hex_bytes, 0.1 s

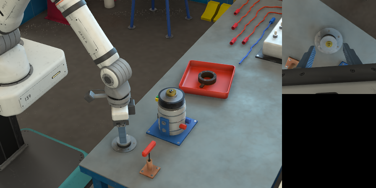R -115 916 996, -1 100 0, -7 0 100, 64. Camera 971, -4 61 79, 100 6 0

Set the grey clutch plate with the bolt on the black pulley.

7FB7FC87D8008008006BA
